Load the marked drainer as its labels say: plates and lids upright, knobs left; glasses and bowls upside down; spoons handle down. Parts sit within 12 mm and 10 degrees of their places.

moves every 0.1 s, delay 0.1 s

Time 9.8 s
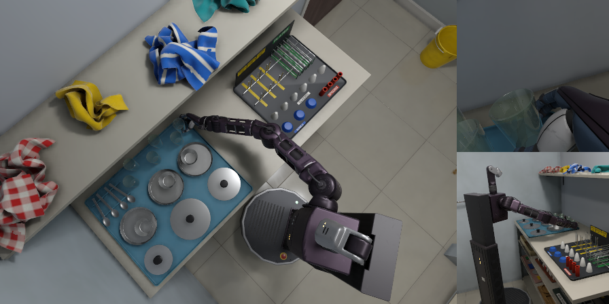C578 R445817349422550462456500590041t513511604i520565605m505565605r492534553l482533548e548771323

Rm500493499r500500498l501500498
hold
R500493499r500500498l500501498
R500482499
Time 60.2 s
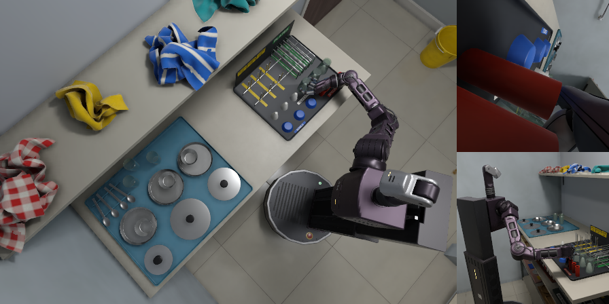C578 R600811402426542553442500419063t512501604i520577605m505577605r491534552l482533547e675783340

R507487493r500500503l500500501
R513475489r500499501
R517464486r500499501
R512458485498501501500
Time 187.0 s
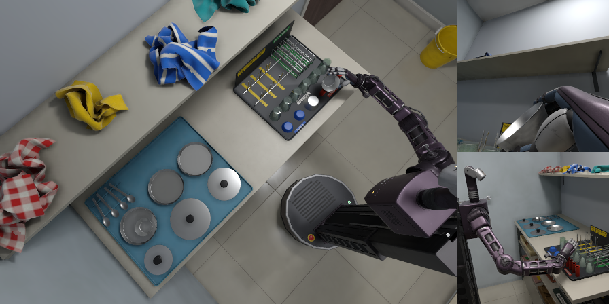C578 R623791395408533480461419544066t518504605i518590604m502576606r489590602l476588586e708787341

R486496487519494496500
R486496487519494496500
R486496487519494496500
R487496487519494496500
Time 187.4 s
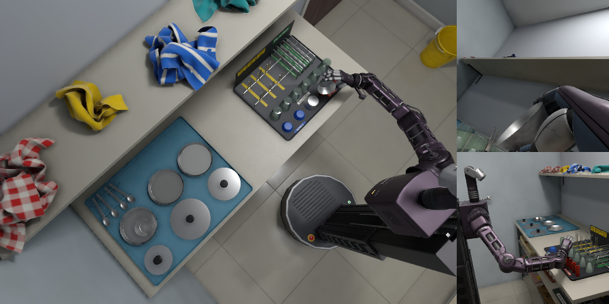C578 R617790390412544484453413515066t518504605i518590604m502576606r489590602l476588586e705785343

R487496487519494496500
R487497488518494496500e493497504
R487497488518494496500
R487497488519493496500
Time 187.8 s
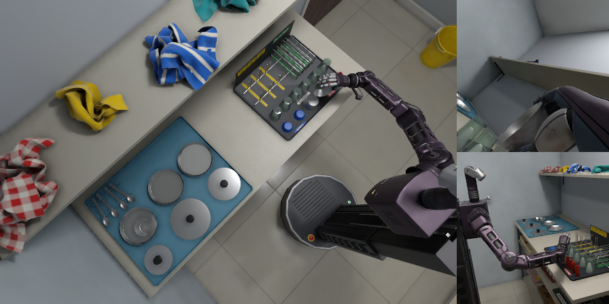C578 R612789385416553489449415488066t518504605i518590604m502576606r489590602l476588586e703783345

R488497488519493496500
R488497488519494496500
R488498488519494496500
R488498488519494496500
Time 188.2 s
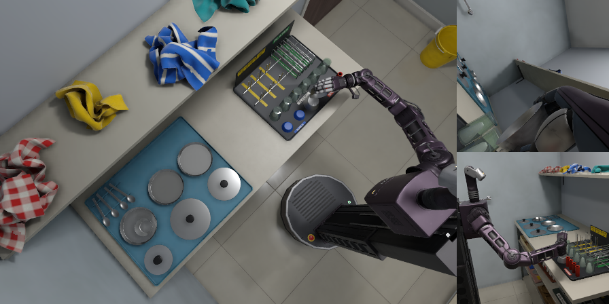C578 R607788381419559497446425462066t518504605i518590604m502576606r489590602l476588586e701781348

R488498489519494497500
R488499489519494497500
R489499489518494496500
R489499489519494496500
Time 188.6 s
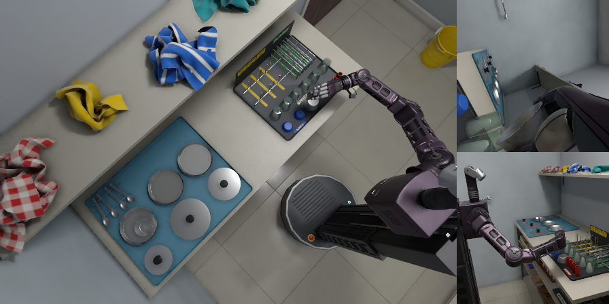C578 R603788377422562506447440439066t518504605i518590604m502576606r489590602l476588586e699779350

R489499489519494496500
R488499489519493496500
R488499489518493496500
R489499490519494497500
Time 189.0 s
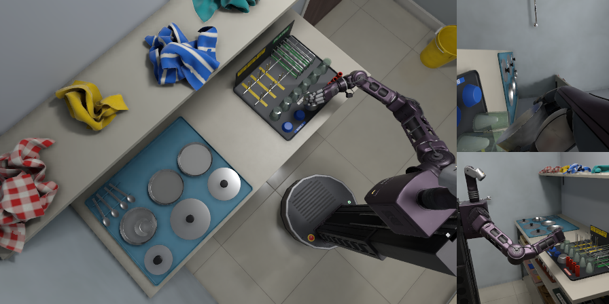C578 R599788374424564515450459424066t518504605i518590604m502576606r489590602l476588586e696776352

R489499490519494497500
R489499490519494497500
R489499490518494496500
R490500491517494496500
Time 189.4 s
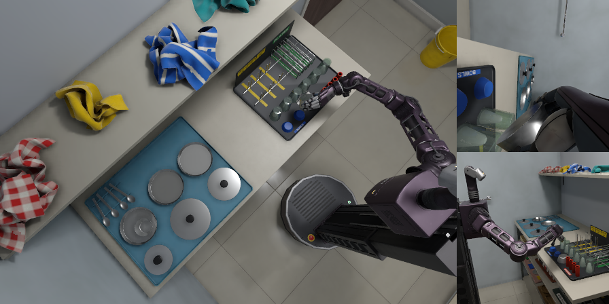C578 R594788371425562525456483412066t518504605i518590604m502576606r489590602l476588586e693773354

R492500492515494497500
R493500493512496498500
R495499495508497499500
R497499496505499499500
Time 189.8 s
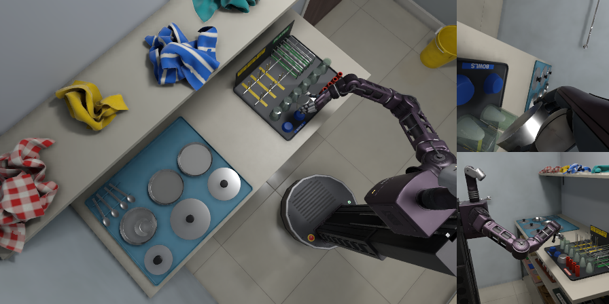C578 R590788368426558534464507407066t518504605i518590604m502576606r489590602l476588586e691771355

hold
R500499499500500500500
hold
hold
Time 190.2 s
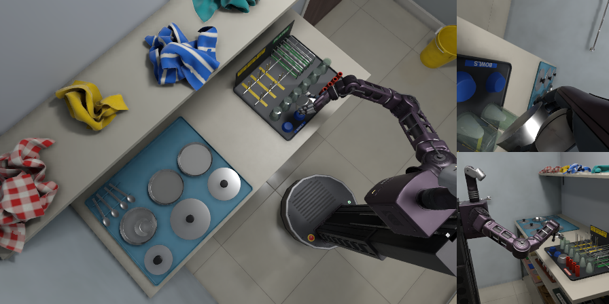C578 R589788368426557535464511407066t518504605i518590604m502576606r489590602l476588586e690770355

hold
R501511498501500500500
R502522498501499499500
R502534498502498499500
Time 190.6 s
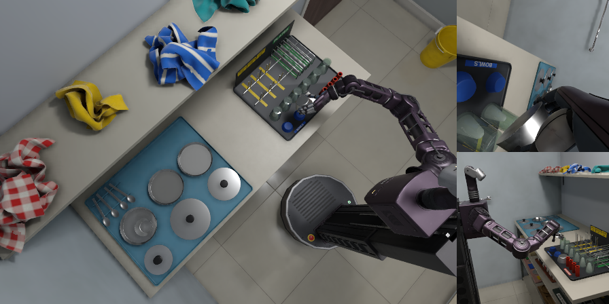C578 R590788368426557535465511407066t518504605i518590604m502576606r489590602l476588586e690771355

R502540498502498499500
R502539498502499499500
R501534498
R501530498
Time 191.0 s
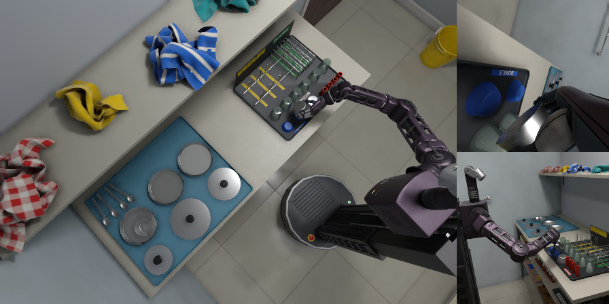C578 R591804368426557535467514407066t518504605i518590604m502576606r489590602l476588586e691777352

R503527498
R506520496
R509514494
R510511494
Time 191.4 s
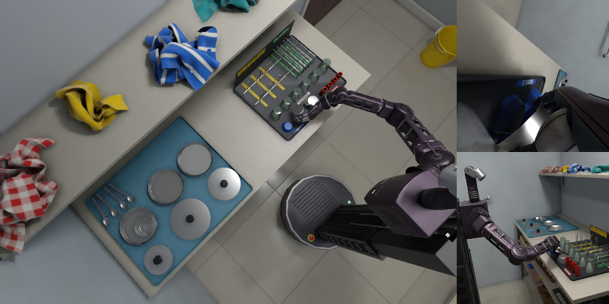C578 R591814367426557535467514407066t518504605i518590604m502576606r489590602l476588586e691781349

R508510495
R504506497
hold
hold
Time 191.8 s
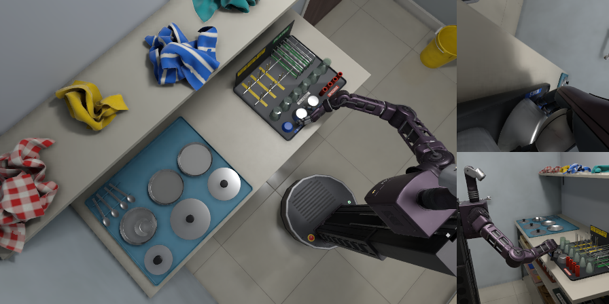C578 R595819365426557535467514407065t517505605i518589604m501577606r489590602l476588586e694782348

hold
Rt500501500m501492500
Rt501500500m500499500
Rt500498500i500502499m500502500
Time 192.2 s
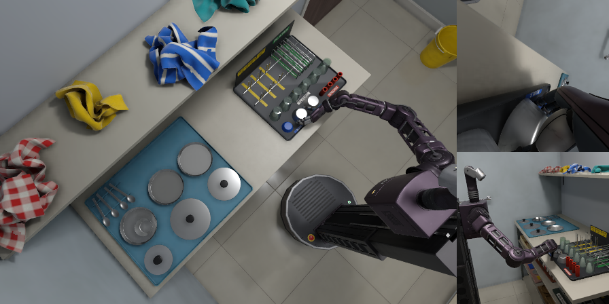C578 R595819365426557535467514407065t516505605i518589604m501577606r489590602l476588586e694782348

Rt500498500i500504499m500505500
Rt500488498i500503499m500511500
Rt499482496i500500501m501512499
Rt498488498i500497501m501508499
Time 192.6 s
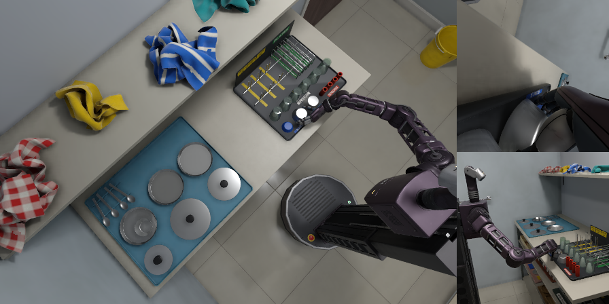C578 R595819365426557535467514407075t515500605i518593603m501582606r489590602l476588586e694783348

Rt498496499m502502499
Rt498502501
Rt499503501i500501500
hold
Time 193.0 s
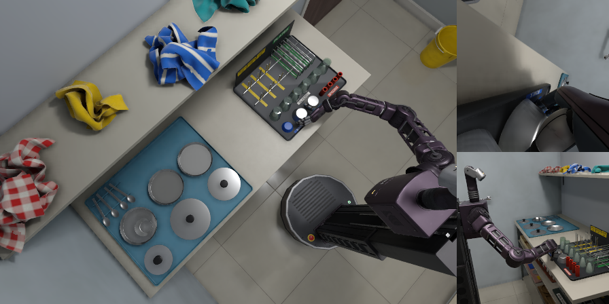C578 R595819365426557535467514407080t513488603i517587605m503589605r489590602l476588586e694783348

Rr500499500
R502495498
R505487497
R508477495
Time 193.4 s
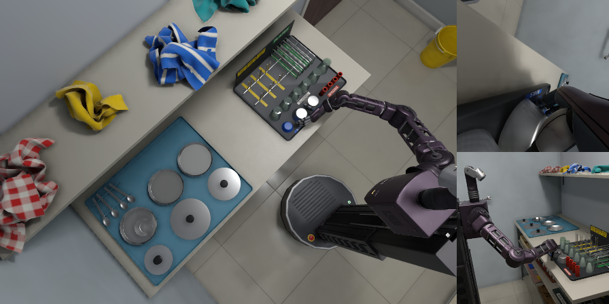C578 R595818365426557535467514407080t513490603i517589604m503589605r489589602l476588586e695782348

R510469494
R509465494
R507465495
R505469496
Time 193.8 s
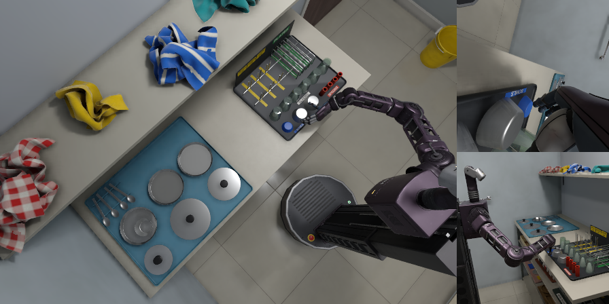C578 R599807364426557535467514407080t513490603i518589604m503589605r489589602l476588586e700777350

R503476498
R502485498
hold
R500498499
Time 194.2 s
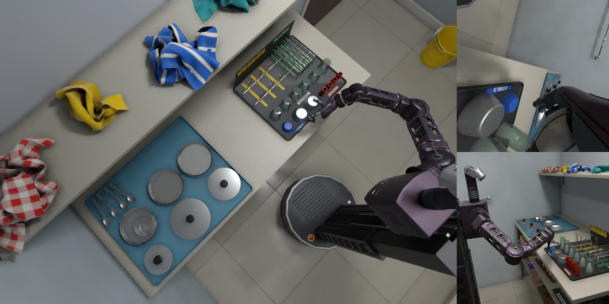C578 R601798363426557535467514407080t513490603i518589604m503589605r489589602l476588586e702773352

hold
hold
hold
Rr500499500
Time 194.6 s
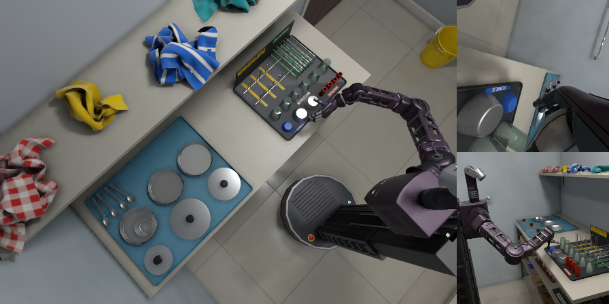C578 R601797363426557535467514407080t513490603i518589604m503589605r489589602l476588586e702773353

Ri501500500r500483500l501493504
Ri502500500m501501500r501456488l503469505
Rt500499500i502501500m502501500r502449467l506448489
Rr502463456l506453464
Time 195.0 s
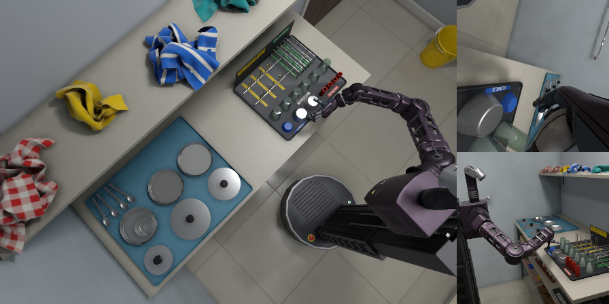C578 R601797363426557535467514407080t513490603i518588604m503589605r489579603l477584588e702773353

Rr502486465l502475462
Rl501495476
Rl500502492
Rt500509501i500495501m500494500r500500498l501501496
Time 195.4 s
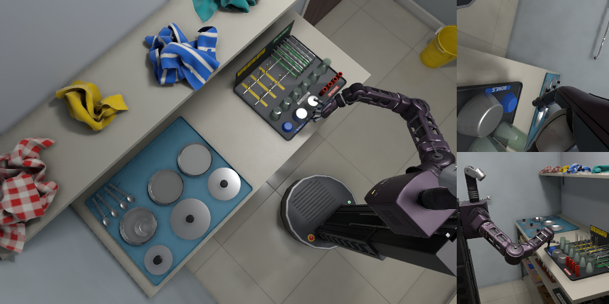C578 R601797363426557535467514407080t513489603i520589604m505589605r492534558l482532554e702773353

R498498498498501503500t500516501i500488501m500488500
R496497498495503505500t500515501i500488501m500488500l500500498
R495496498492506508500t500512500m500488500
R494494498490508511500t500513500i501492499m500488500
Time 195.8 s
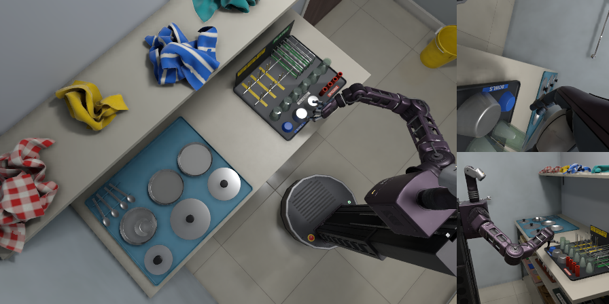C578 R600797363425556534465510407063t513503605i519578606m505579605r492534556l482533551e702774352

R494493498488509513500t500514500i500490500m500488500
R494493499488509513500t500514500i500490500m500488500e504517488
R494493500488510512500t500506500i500488500m500488500e503517487
R494493500487510512500i500489500m500495500
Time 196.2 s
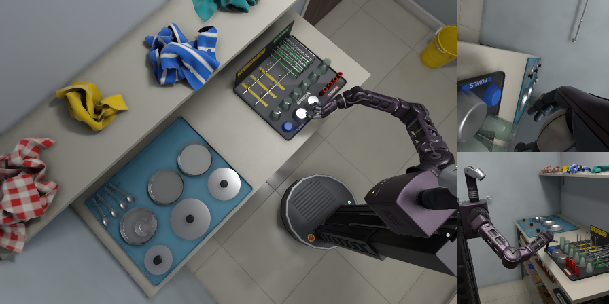C578 R598794362421550535456492411040t513515605i520569606m505567605r492534556l482533550e704779348

R495493501487510512500t500502500i500494500m500495500
R496493502487511512500t500502499i500498499m500498499
R497493504487511512500t501516496i499493498m500491497r500500498l500500499
R497493505487511511500t500505499i500495499m500497499r500500499
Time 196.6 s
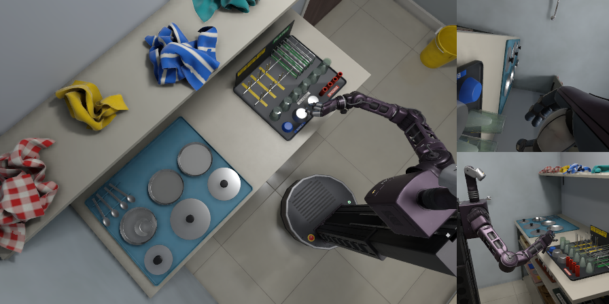C578 R596791363418543538447469421025t513520605i520558606m505558605r492534556l482533550e705785343

R497493505487511510500t501515496i499490498m500493498r500500498l500500498
R498493506487511510500t499493502i501503501m500504502r500500501l500500501
R498493507486511510500
R498495508486512510500
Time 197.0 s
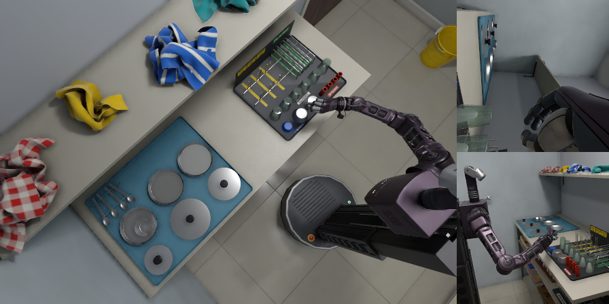C578 R595788366418538543442445440006t514532602i519551604m505552603r492534554l482533549e705790339

R499495509486512509500
R499495510486512509500
R500495511486512508500
R500496511486512508500
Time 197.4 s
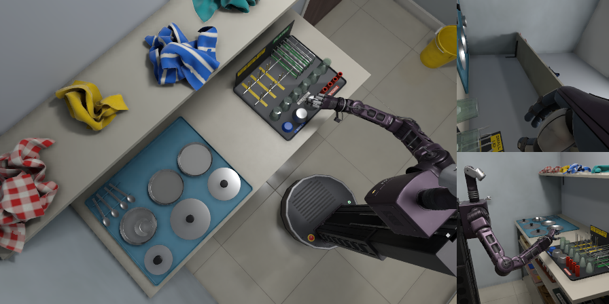C578 R595786371421537549443427463021t512523604i520557605m505557605r492534556l482533550e704793336

R500496513486512507500
R500497513486512507500
R500497514485512506500
R500497514485512506500
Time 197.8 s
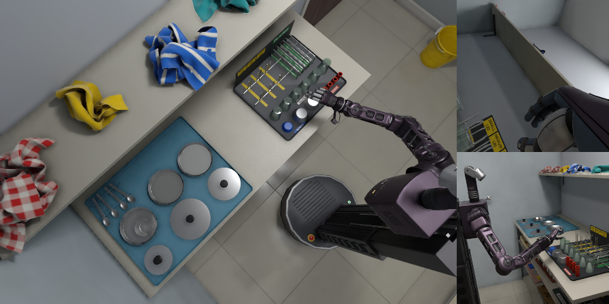C578 R595785376426540554447416488022t512523604i520557605m505557605r492534556l482533550e704791338

R501498515485513506500
R501499516485513505500
R501499516485512505500
R501499516485512504500
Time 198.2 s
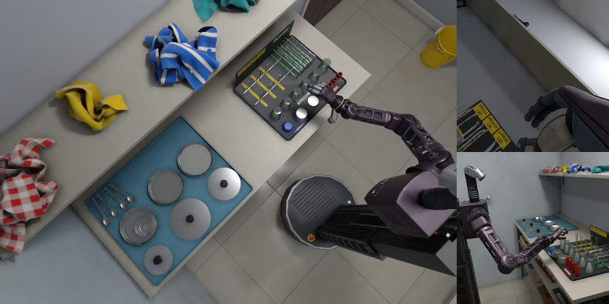C578 R596785383432546557454413515022t512523604i520557605m505557605r492534556l482533550e702789340

R502500517484512504500
R501500517484512504500e490495507
R501501517484512503500
R501501517484512503500
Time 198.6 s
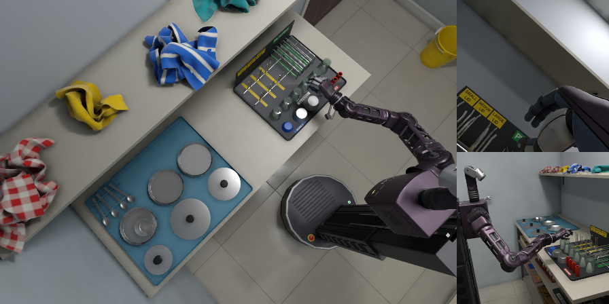C578 R596785389437553557462416538022t512523604i520557605m505557605r492534556l482533550e698788342

R502501517484512502500
R502501517484512502500
R502501518483512501500
R501502517483512501500
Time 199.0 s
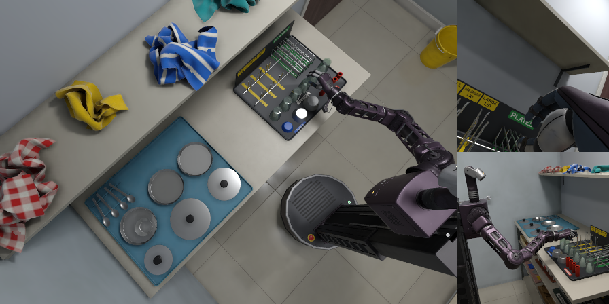C578 R597786397445565553475427564022t512523604i520557605m505557605r492534556l482533550e693786345

R501502517483511500500
R501502516483511500500
R501502516483511499500
R501502515483511499500
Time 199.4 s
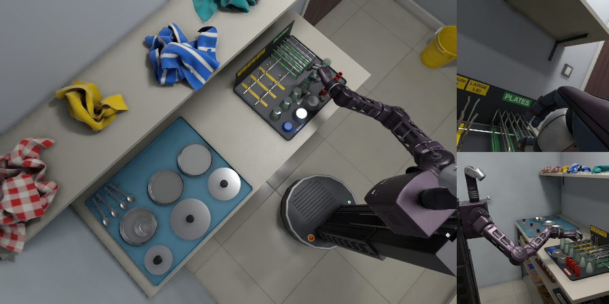C578 R598788404452576543487445583022t512523604i520557605m505557605r492534556l482533550e686784347

R501502515483510499500
R501502514483510498500
R501501513484509498500
R501501511486508498500
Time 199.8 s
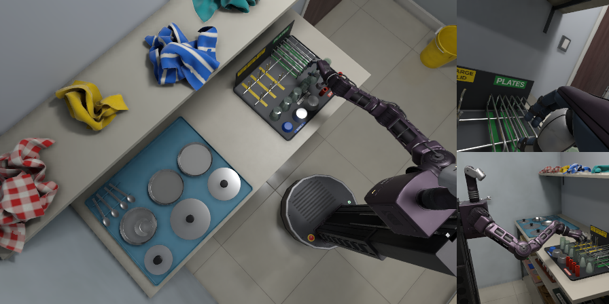C578 R599789411459586530499467594022t512523604i520557605m505557605r492534556l482533550e677779349

R501500509489506498500
R501500505492504498500
hold
R500499499499501500500
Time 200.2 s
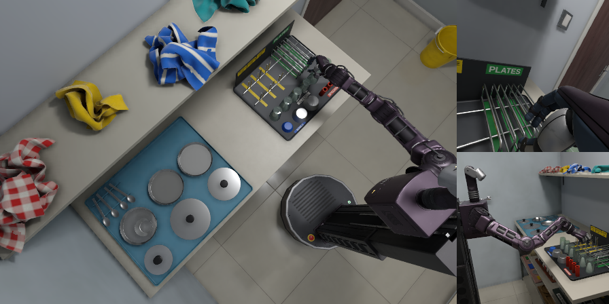C578 R599790414464591518507483598022t512523604i520557605m505557605r492534556l482533550e671775351

hold
hold
hold
B500502501
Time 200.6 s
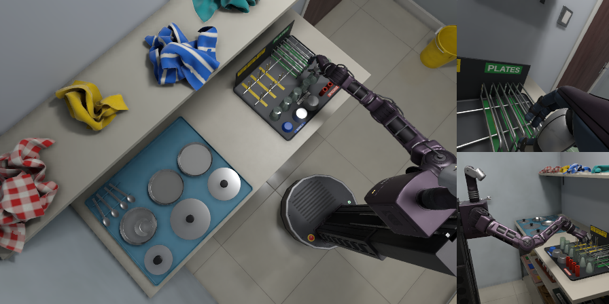C578 R599790414464592518508484598022t512523604i520557605m505557605r492534556l482533550e670774351

B501506503
B501513506
B502520510
B502527514
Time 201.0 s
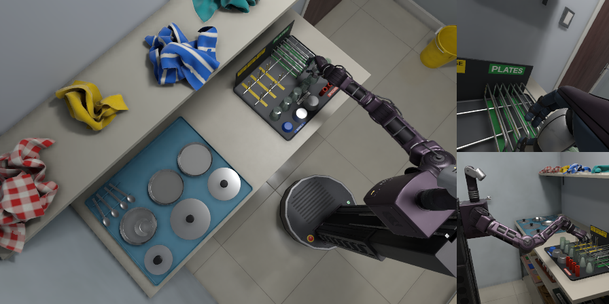C578 R596790413463591517507484598022t512523604i520557605m505557605r492534556l482533550e667774349

B503533518
B503539520
B503544523
B503551526
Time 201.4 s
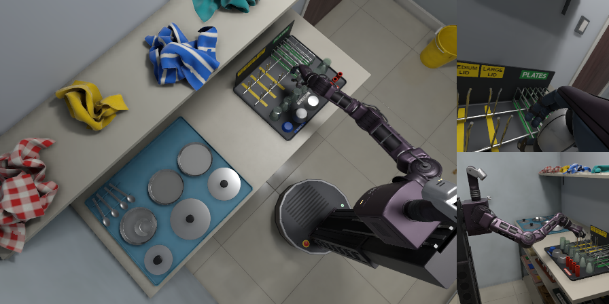C578 R576790400463591516502484599022t512523604i520557605m505557605r492534556l482533550e650774341

B504555528
B504558530
R500500499 B504562532
B504566534
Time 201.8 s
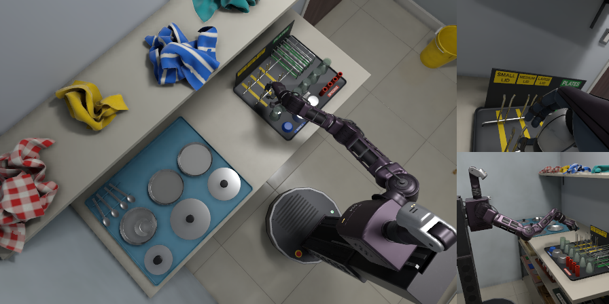C578 R544790377462592512494484598022t512523604i520557605m505557605r492534556l482533550e624774325

B504568535
B504570537
B504572537
B504572537
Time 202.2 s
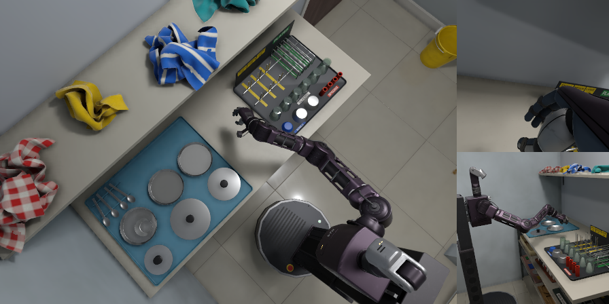C578 R507790345460591508483484597022t512523604i520557605m505557605r492534556l482533550e592774301

B504571537
B504570536
B504569536
B504567535
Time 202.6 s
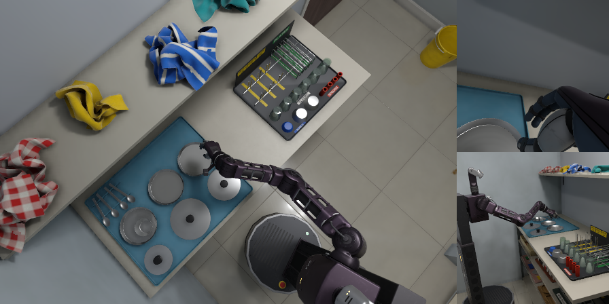C578 R476790311460592504473484595022t512523604i520557605m505557605r492534556l482533550e562774273

B504564533
B504561532
B504558530
B503552527
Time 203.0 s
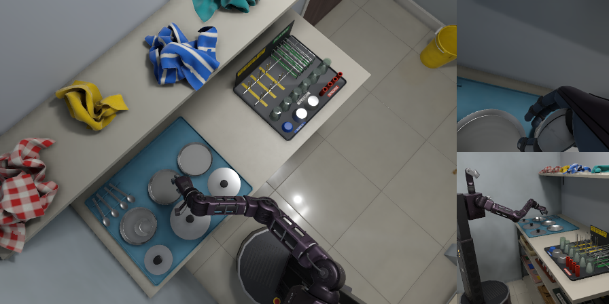C578 R448790273460592500464484592022t512523604i520557605m505557605r492534556l482533550e537774244

B503547524
B503542522
B503537519
B502530516
